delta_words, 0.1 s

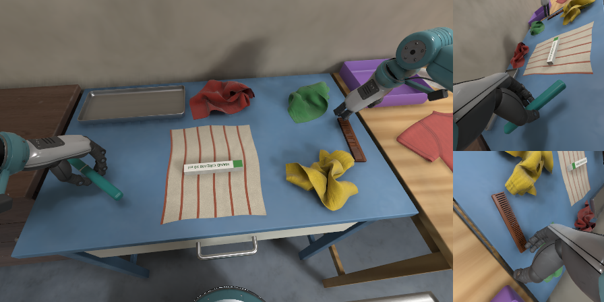R 381 430 453, 44 80 41, -85 52 -9, 52, tips 15 13 124, 21 80 125, 4 80 125. L -286 400 224, 0 100 0, -56 0 -83, 16, tips 15 -30 124, 21 -61 125, 4 -61 125. Base. Head -6 54. Camera 1263, 0 81 58, 100 0 0

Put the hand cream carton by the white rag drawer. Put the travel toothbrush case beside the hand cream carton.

R left 4 up 6 near 23 tipnear 8 cw 5 tipleft 9 open 1t500500500i500500500 L near 1 tipaway 0 close 15t501491498i500507498m500502499 B500500500
